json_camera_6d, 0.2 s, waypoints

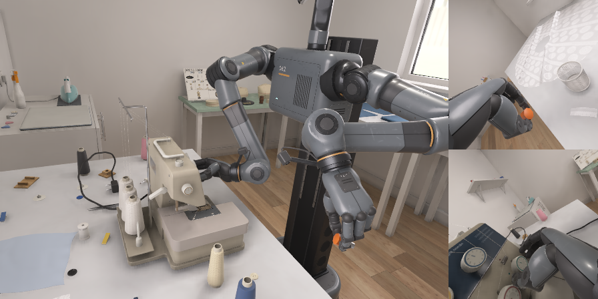R -111 81 928, -89 32 -32, -43 -34 84, 43, tips 17 17 123, 26 76 125, 6 76 125, -13 40 67. L 232 176 561, 14 92 38, -21 -35 92, 9, tips 15 -26 124, 24 -57 124, 6 -46 63, -14 -43 56. Base. Camera 1312, 6 -92 -38
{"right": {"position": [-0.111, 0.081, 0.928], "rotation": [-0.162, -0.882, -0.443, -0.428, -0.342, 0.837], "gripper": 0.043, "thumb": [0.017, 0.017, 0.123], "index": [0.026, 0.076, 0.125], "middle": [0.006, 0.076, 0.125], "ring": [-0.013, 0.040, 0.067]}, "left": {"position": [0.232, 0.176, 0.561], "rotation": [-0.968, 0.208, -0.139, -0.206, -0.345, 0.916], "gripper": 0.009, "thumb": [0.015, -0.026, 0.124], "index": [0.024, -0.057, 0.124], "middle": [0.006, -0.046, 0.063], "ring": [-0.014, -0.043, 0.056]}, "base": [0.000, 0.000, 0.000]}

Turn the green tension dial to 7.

{"right": {"position": [-0.114, 0.083, 0.927], "rotation": [-0.163, -0.881, -0.444, -0.429, -0.342, 0.836], "gripper": 0.043, "thumb": [0.016, 0.017, 0.123], "index": [0.026, 0.077, 0.125], "middle": [0.006, 0.076, 0.125], "ring": [-0.013, 0.040, 0.067]}, "left": {"position": [0.232, 0.176, 0.561], "rotation": [-0.968, 0.208, -0.139, -0.206, -0.345, 0.916], "gripper": 0.000, "thumb": [0.018, -0.038, 0.121], "index": [0.023, -0.046, 0.120], "middle": [0.006, -0.045, 0.064], "ring": [-0.014, -0.043, 0.056]}, "base": [0.000, 0.000, 0.000]}
